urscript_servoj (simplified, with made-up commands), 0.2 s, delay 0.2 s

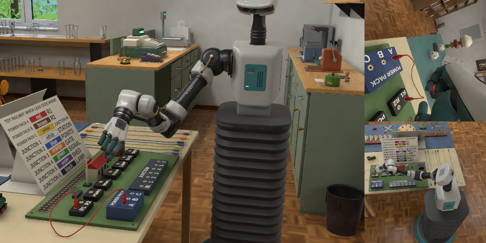R joints 33 30 93 22 -71 -30, 612 -447 925, 28 -43 -86, 92 38 11, 11, tips 18 28 106, 18 65 108, 6 44 74, -10 40 66, -22 39 59. Torso joints 293. Base. Camera 1854 31 1416, -95 -18 -26, -19 98 2
servoj([0.5843, 0.5185, 1.6286, 0.3850, -1.2367, -0.5256])
rq_move(225)
set_thumb([0.018, 0.028, 0.106])
set_index([0.018, 0.065, 0.108])
set_middle([0.006, 0.044, 0.074])
set_ring([-0.010, 0.040, 0.066])
set_little([-0.022, 0.039, 0.059])
set_torso([0.293])
set_base([0.000, 0.000, 0.0000])

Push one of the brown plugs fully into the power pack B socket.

servoj([0.5715, 0.6390, 1.6803, 0.6358, -1.3575, -0.2556])
set_index([0.018, 0.065, 0.107])
set_little([-0.021, 0.039, 0.059])
set_base([0.000, 0.000, 0.0001])
